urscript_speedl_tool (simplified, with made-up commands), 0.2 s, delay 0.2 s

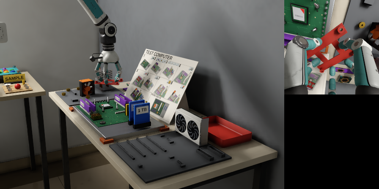R -168 427 1678, 1 100 0, 23 0 97, 77, tips 0 -50 147, 39 -12 146, 24 38 146, -24 38 146, -38 -12 146. Base. Camera 555, 0 29 96, 100 0 0

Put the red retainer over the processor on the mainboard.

speedl(in_tool([-0.136, -0.199, 0.019, -0.02, 0.01, 1.41]), a=5)
rq_move(154)
set_thumb([0.000, 0.000, 0.000])
set_index([0.000, 0.000, 0.000])
set_middle([0.000, 0.000, 0.000])
set_ring([0.000, 0.000, 0.000])
set_little([0.000, 0.000, 0.000])
set_base([0.000, 0.000, 0.00])
